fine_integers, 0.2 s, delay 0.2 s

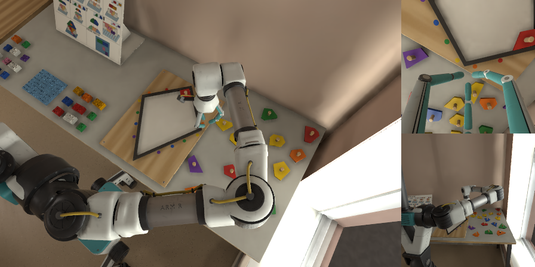R 556 -218 71, 2 1 -100, 100 10 2, 21, tips 0 -17 199, 15 8 200, -14 8 200. Base. Camera 207 -473 941, 31 25 -92, 60 -80 -1
55574,-21765,7133,21069,23246,345,2121,0,-1744,19926,1462,825,19961,-1449,847,19957,0,0,0

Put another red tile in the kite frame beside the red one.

50116,-33318,7106,22047,22385,124,2064,0,-1668,19937,1424,855,19954,-1390,802,19954,-3,7,-2
